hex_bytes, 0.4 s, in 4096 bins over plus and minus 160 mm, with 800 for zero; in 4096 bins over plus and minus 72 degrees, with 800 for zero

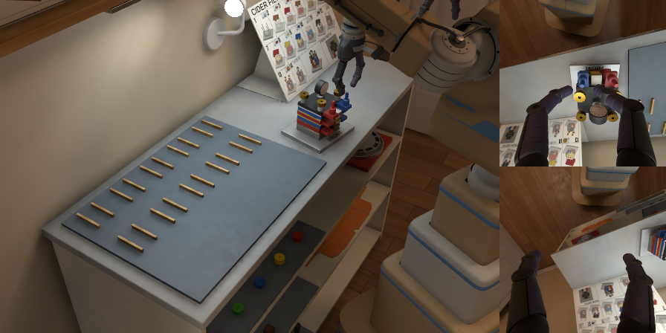R 512 605 1411, 0 100 0, -85 0 -53, 126, tips 0 -74 146, 0 74 147. L 256 708 1237, 3 100 6, -69 6 -72, 32, tips 0 25 146, 0 -23 147. Base. Camera 871, 0 62 78, 100 0 0

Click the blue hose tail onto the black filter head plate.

8038007FF80080080000080080080080080080089EB7C6B58008008009B3800800800800800800800800800
